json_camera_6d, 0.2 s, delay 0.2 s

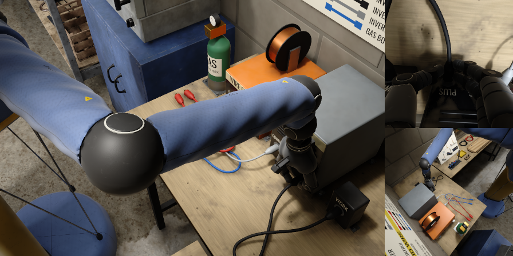R 295 144 1099, 19 59 79, -52 -62 59, 15, tips 0 -20 176, 15 16 178, -15 19 178. Base. Camera 1011, -6 -66 -75
{"arm": {"position": [0.295, 0.144, 1.099], "rotation": [-0.832, 0.522, -0.188, -0.521, -0.620, 0.587], "gripper": 0.015, "thumb": [0.000, -0.020, 0.176], "index": [0.015, 0.016, 0.178], "middle": [-0.015, 0.019, 0.178]}, "base": [0.000, 0.000, 0.000]}

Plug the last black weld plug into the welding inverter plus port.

{"arm": {"position": [0.298, 0.142, 1.099], "rotation": [-0.833, 0.522, -0.184, -0.519, -0.620, 0.589], "gripper": 0.000, "thumb": [0.000, -0.004, 0.169], "index": [0.015, 0.004, 0.173], "middle": [-0.015, 0.004, 0.172]}, "base": [0.000, 0.000, 0.000]}
